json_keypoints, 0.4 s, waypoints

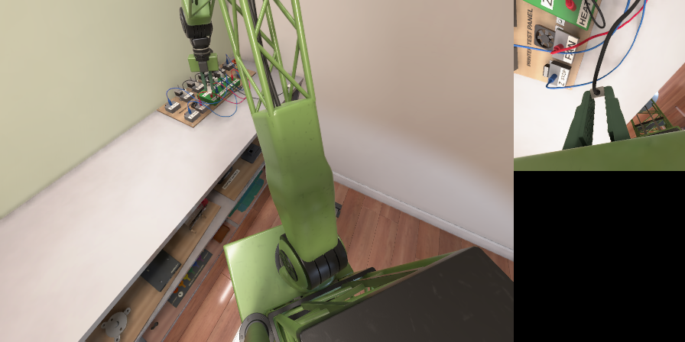R 804 109 148, -13 3 -99, -23 -97 0, 17. Base. Head -20 55. Camera 7 171 632, 53 -19 -82, -34 -94 0
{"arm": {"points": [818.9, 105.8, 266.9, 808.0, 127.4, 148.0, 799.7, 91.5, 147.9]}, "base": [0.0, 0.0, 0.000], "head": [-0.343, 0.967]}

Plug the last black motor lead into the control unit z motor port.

{"arm": {"points": [884.7, 117.9, 258.1, 899.8, 131.1, 139.3, 902.7, 111.0, 139.2]}, "head": [-0.341, 0.967]}
